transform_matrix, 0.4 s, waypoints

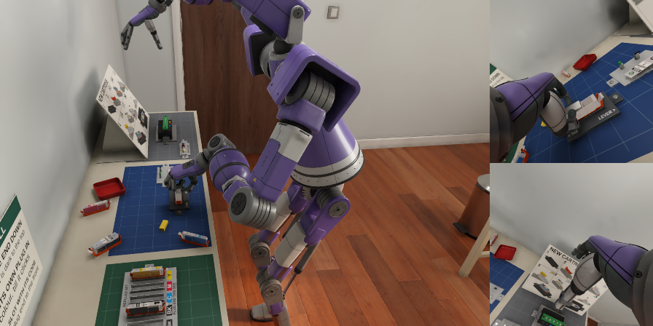R 480 -369 428, 0 0 -100, 100 0 0, 96, tips 15 -12 123, 21 106 124, 4 106 125, -13 107 122. L 384 1 43, 22 3 -98, -98 0 -22, 4, tips 18 -32 107, 19 -59 108, 6 -44 66, -10 -42 59. Base. Camera 360 1001 773, -16 -84 -52, -98 17 4
right matrix: 0.000 1.000 0.002 0.480 1.000 0.000 0.001 -0.369 0.001 0.002 -1.000 0.428; gripper: 0.096; thumb: 0.015 -0.012 0.123; index: 0.021 0.106 0.124; middle: 0.004 0.106 0.125; ring: -0.013 0.107 0.122
left matrix: 0.008 -0.976 0.216 0.384 -1.000 -0.002 0.027 0.001 -0.025 -0.216 -0.976 0.043; gripper: 0.004; thumb: 0.018 -0.032 0.107; index: 0.019 -0.059 0.108; middle: 0.006 -0.044 0.066; ring: -0.010 -0.042 0.059
base: 0.000 0.000 0.000

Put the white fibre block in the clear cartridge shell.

right matrix: -0.001 1.000 0.001 0.479 1.000 0.001 0.000 -0.368 0.000 0.001 -1.000 0.428
left matrix: 0.018 -0.999 0.030 0.386 -0.999 -0.020 -0.051 0.001 0.051 -0.029 -0.998 0.037; gripper: 0.000; thumb: 0.017 -0.034 0.105; index: 0.019 -0.055 0.107; ring: -0.010 -0.042 0.058
